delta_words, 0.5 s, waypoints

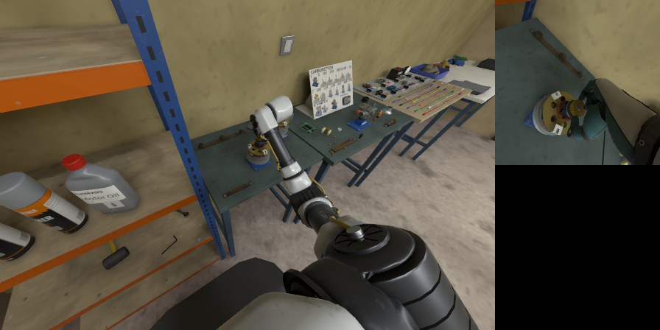R 65 466 591, 13 99 6, -50 1 86, 22, tips 16 21 106, 17 72 108, 7 44 73, -10 41 63, -21 39 58. Base. Head -31 46. Camera 611, 1 73 68, 100 -1 0

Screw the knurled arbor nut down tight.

R left 4 up 3 away 5 tipaway 19 ccw 60 tipright 10t500500500i500499500m500500501r500500503l500500501 B500500500
